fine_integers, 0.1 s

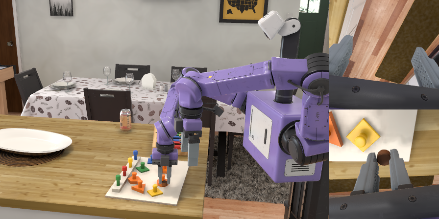R 477 -40 82, 1 0 -100, -99 15 -1, 21. L 441 226 303, 0 0 -100, 0 100 0, 94. Base. Camera 659 1235 757, -13 -95 -29, -99 13 2
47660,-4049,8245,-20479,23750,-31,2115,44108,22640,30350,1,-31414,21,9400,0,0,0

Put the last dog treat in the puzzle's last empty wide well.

46791,-11596,9542,-20521,23789,-22,0,44095,22530,30380,8,-31422,-4,9400,-12,1,-3
